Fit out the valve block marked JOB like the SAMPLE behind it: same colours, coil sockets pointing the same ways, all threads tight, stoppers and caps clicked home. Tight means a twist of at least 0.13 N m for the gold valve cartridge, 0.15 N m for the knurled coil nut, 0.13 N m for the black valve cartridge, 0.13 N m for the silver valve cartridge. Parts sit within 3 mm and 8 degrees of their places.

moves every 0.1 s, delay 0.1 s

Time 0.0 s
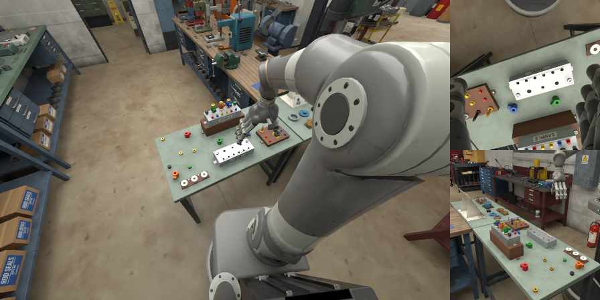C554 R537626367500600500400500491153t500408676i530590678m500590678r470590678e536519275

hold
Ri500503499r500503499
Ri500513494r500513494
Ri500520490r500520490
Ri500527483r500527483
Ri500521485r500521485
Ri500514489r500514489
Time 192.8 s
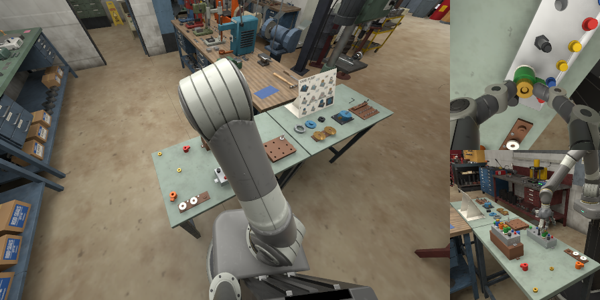C554 R502683364500600500575500434019t500477675i530615664m500520677r470615664e496536303

R500500500500525500500i500492505r500492505
R500499500500525500500i500492505r500492505
R500500500501525500500i500492505r500492505
R499500500501526501500i500492505m500467484r500492505
R498500499500526501500i500493504r500493504
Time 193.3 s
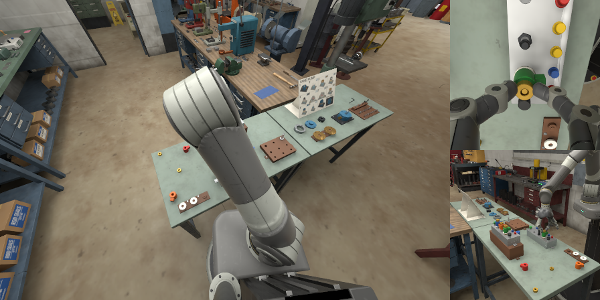C554 R502683364501600500537500407019t500478675i530604672m500520677r470604672e490538301

R497500499500525500500e492504496
R498500500500525500500
R499500500500525500500
R499500500500522500500
R497500500501518500500
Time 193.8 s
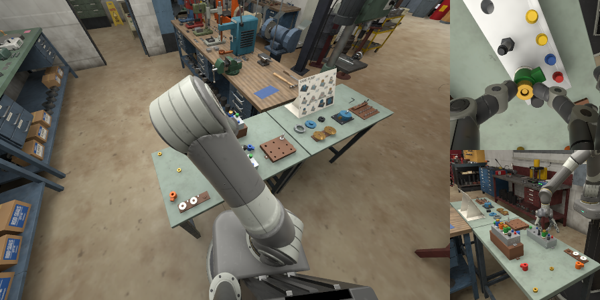C554 R502683364501600499491499400019t500478675i530598675m500520678r470598675e484541300

R497500501501511501500
R497500501
hold
hold
R497499501498500501500t500511496m500483493
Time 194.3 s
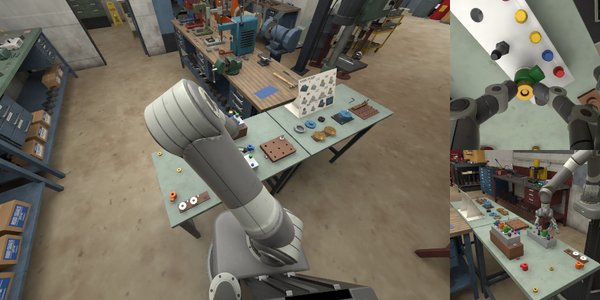C554 R502683364500600500478500402019t500478675i530598675m500520677r470598675e482542299

R497498501496501501500t500501500m500499500
R497494501t500499500m500501500
R500488501499499500500t500497500m500502500
R512483507500493500500t500496499m500503499
R525483516500486500500t500496500i500508496m500505500r500508496
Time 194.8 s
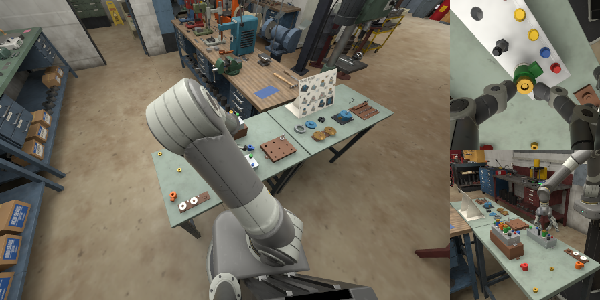C553 R503679364499600496479496402023t500476675i530598675m500522678r470598675e484541299

R538488526499479500500t500496500i500516491r500516491
R547494531499474500500t500497501i500515490r500515490
R551498533500472500500i500510493m500502500r500511492
R551500532501471501500t500498501i500506495r500510492
R551501532501471500500i500506495r500510492
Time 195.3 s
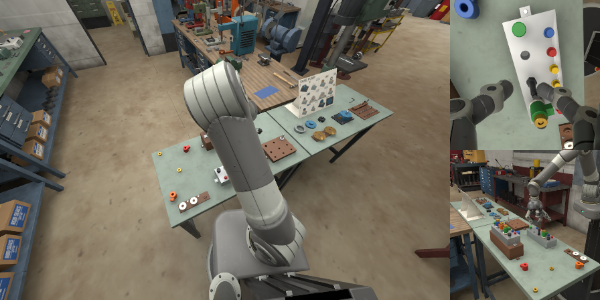C554 R526674380501600495524495403032t500471676i530612667m500527678r470615665e496540311

R551501533501472500500i500513489r500508494
R550501533500472500500i500513489
R551501532500472500500
R551501532501472500500i500505496r500501499
R551500532501472500500i500503497
